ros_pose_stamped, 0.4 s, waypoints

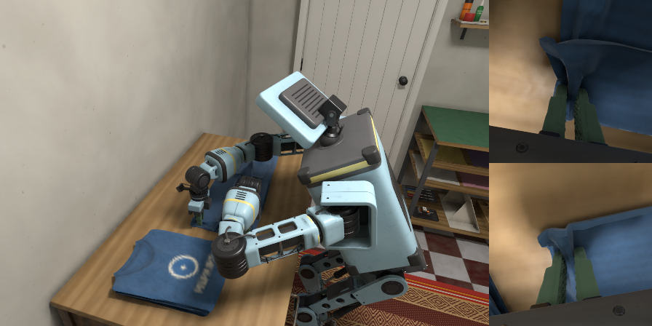R 569 111 17, -1 0 -100, 2 -100 0, 11. L 377 112 17, 1 0 -100, 1 -100 0, 10. Base. Camera 189 1021 899, 19 -83 -53, -97 -24 3
right_pose: {position: {x: 0.5693, y: 0.1106, z: 0.0168}, orientation: {x: -1.000, y: -0.008, z: 0.004, w: 0.000}}
right_gripper: {position: 0.0110}
left_pose: {position: {x: 0.3771, y: 0.1117, z: 0.0168}, orientation: {x: 1.000, y: 0.004, z: 0.004, w: 0.002}}
left_gripper: {position: 0.0104}
base: {forward: 0.0000, left: 0.0000, turn_left: 0.000}

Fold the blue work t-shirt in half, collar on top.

right_pose: {position: {x: 0.5693, y: 0.1107, z: 0.0127}, orientation: {x: -1.000, y: -0.009, z: 0.006, w: -0.002}}
right_gripper: {position: 0.0060}
left_pose: {position: {x: 0.3771, y: 0.1119, z: 0.0128}, orientation: {x: 1.000, y: 0.004, z: 0.002, w: 0.005}}
left_gripper: {position: 0.0064}
base: {forward: 0.0001, left: -0.0001, turn_left: 0.000}
